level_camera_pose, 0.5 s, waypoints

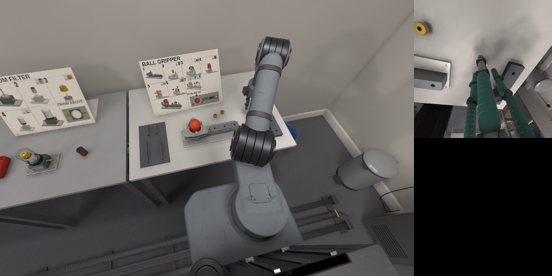R 249 796 668, 0 100 0, 31 0 95, 44. Camera 842, 0 85 52, 100 0 0
R562699417500600500531500595044

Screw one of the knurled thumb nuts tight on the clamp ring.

R563705417500600500516500599014
